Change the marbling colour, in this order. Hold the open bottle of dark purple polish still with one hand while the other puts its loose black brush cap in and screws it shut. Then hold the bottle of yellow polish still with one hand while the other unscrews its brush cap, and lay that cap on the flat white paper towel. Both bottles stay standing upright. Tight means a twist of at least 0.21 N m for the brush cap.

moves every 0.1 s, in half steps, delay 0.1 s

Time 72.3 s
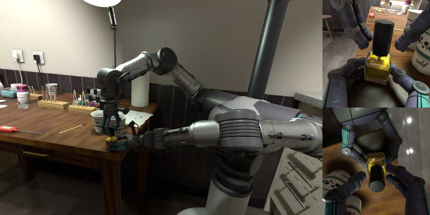C517 R462564368500600500462500408023t500482596i508517597m492516597e501506405 L464573367405524522522499597025t500520595i508484596m492483596e542538326

Rt500504500i500495500m500495500
Rt500504500i500495500m500495500
Rt500504500i500494500m500495500
Rt500504501i500494500m500499500
Rt500501500i500498499m500498499
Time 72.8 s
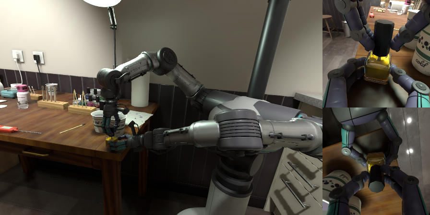C517 R462564368500600500462500408013t500486596i508510598m492512598e501506405 L464573367405524522522499597025t500520595i508484596m492483596e542538326

R500500500500498500500t500515493i500488494m500486494
R501502498500482500500t500527481i500478487m500476487
R503500499500466500500t500527481i500478487m500476487
R502500501500460500500i500481489m500476487
R502500501500462500500t500528479i500480488m500473484
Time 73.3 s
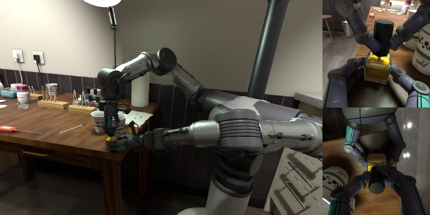C517 R462564368500600500478500403008t500489595i508506596m492511597e500507406 L464573367405524522522499598025t500520595i508484596m492483596e542538326

R501498498500476500500t500530475i500477485m500470480
Rt500531472i500476483m500468477 L502506501498500499500
R500500500
L502506501
hold
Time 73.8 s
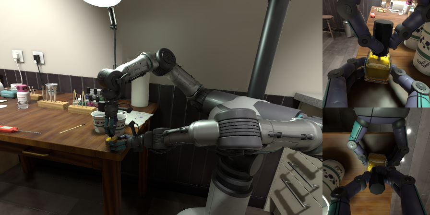C517 R462564368500600499491499400007t500489595i508505595m492511597e500507407 L464573367405524520521500598025t500520595i508484596m492484596e542537326

hold
hold
hold
R500498500503484499500
R497498501503472499500
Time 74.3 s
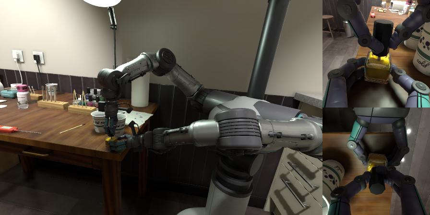C517 R462564368500600500492500400007t500489595i508505595m492511597e500507407 L464573367405524520521500598025t500520595i508484596m492484596e542537326

R497498501500480500500
hold
R498498499500496500500
Lt500463474m500529485
hold
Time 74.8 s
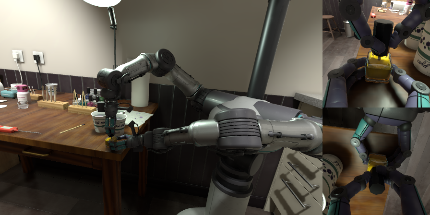C517 R462564368500600500503500400007t500489595i508505595m492511597e499508407 L463573367405524520521500598025t500521595i508485596m492485595e542537326

R499498502502494501500
R499498502502482501500
R498498499500472500500i500477484m500467476
R498498499500478500500t500528476m500466475
Rt500528476i500494496m500464473
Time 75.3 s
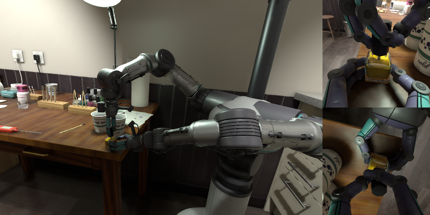C517 R462564368500600500516500401000t500492593i508491587m492513597e499508408 L463573367405523520521500598025t500521595i508484596m492484595e542537326

Rt500527477i500493495m500465474
hold
Rt500523484i500495496m500471483
R500498500t500509496i500498499m500489496
R503498499t500499500i500501500m500500501
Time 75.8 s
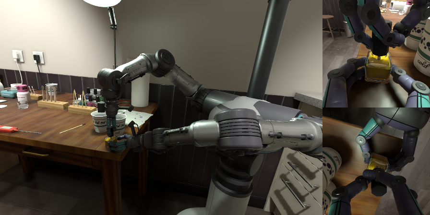C517 R462564368500600500518500402000t500491594i508491588m492513597e499508408 L463573367405524520521500598025t500521595i508484596m492484595e542538326

R503498499m500501500
R503498499i500502500
Rt500501499m500501499
R500500500t500499500i500504501m500503500
Rt500493501i500513505m500506500
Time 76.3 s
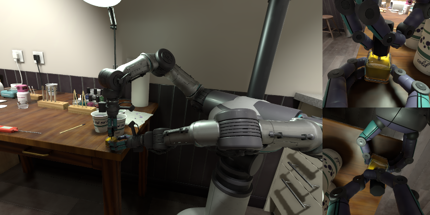C517 R463564368500600500518500402003t500488594i508492588m492515597e499508408 L464573367405524521521500598025t500520595i508484596m492484596e542537326

Rt500490501i500521507m500504500
Rt500489501i500521507
R500500500500504500500t500495501i500516505
R496500500500530500500t500500501i500510503
R494502499500560500500i500506501
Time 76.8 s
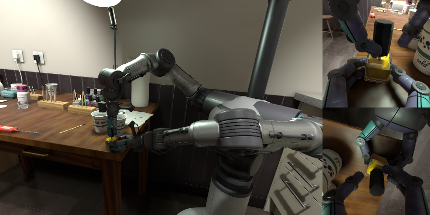C517 R463564368500600500514500401027t500478596i508514596m492519597e499508408 L464573367405524521521500598025t500520595i508484596m492484596e542537326

R494504499500572500500
R496502500500574500500t500501500
R497500501500574500500
R497500501500568500500
R498500499500542500500
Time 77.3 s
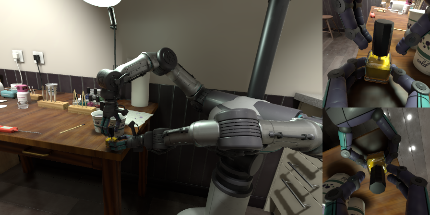C517 R462564368500600500449500414027t500480596i508518596m492519597e501506404 L464573367405524521521500598025t500520595i508484596m492484596e542537326

R500500500
R500500500500502500500
hold
Rt500502500i500499501m500497500
R499500502t500506500i500496501m500494500
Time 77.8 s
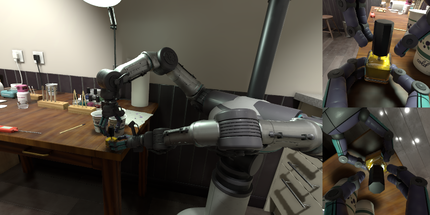C517 R462564368500600500439500421027t500480596i508518596m492519597e501506403 L464573367405524521521500598025t500520595i508484596m492484596e542537326

hold
Rt500506500i500495500m500494500
Rt500506500i500494500m500494500
Rt500506500i500494500m500494500
Rt500501500i500494500m500498500
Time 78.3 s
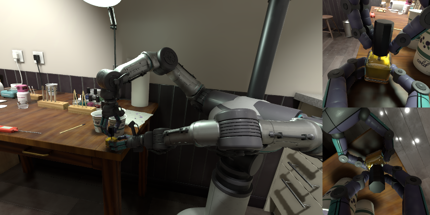C517 R461564368500600500439500421014t500487597i508513597m492512598e501506403 L464573367405524521521500598025t500520595i508484596m492484596e542537326

Rt500509497i500494498m500492497
Rt500523486i500482491m500480490
Rt500533473i500474483m500472482
Rt500528479i500478487m500477486
Rt500527480
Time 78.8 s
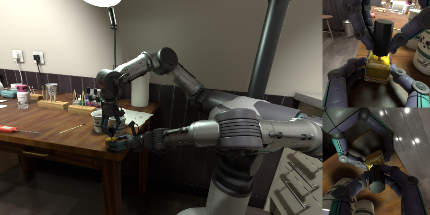C517 R461564368500600500439500421009t500489596i508510597m492510597e501506403 L464573367405524521521500598025t500520595i508484596m492484596e542537326

R500498500500498500500t500527481
R500498500500482500500
R500498500500466500500
R501498498500474500500t500528479i500477486m500475485
Rt500530475i500473483m500473482
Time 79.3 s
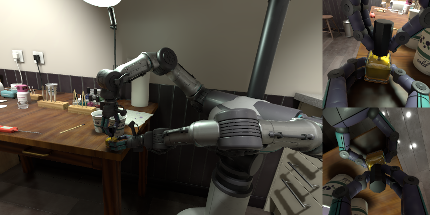C517 R461564368500600500451500413009t500490596i508511597m492510597e501506404 L464573367405524521521500598025t500520595i508484596m492484596e542537326

Rt500532471i500471480m500471480
Rt500533470i500470479m500470479
hold
Rm500470478
R501498498501496498500
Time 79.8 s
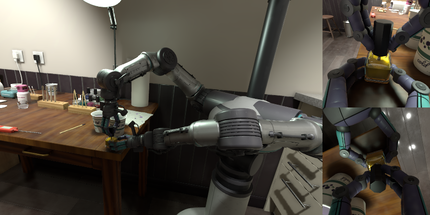C517 R461564368500600500453500412009t500490595i508511597m492510597e501506404 L464573367405524520521500598025t500520595i508484596m492484596e542537326

R501498498501482498500
R503498499500470500500
R503498499498478499500
hold
Ri500469478m500472480
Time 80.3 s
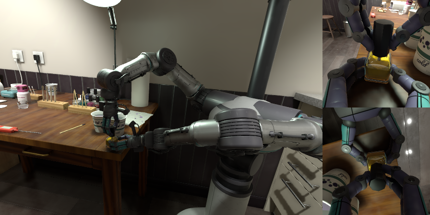C517 R461564368500600500466500406009t500490595i508511597m492509597e500507405 L464573367405524520521500598025t500520595i508484596m492484596e542537326

hold
R500500500500500500500
hold
hold
hold
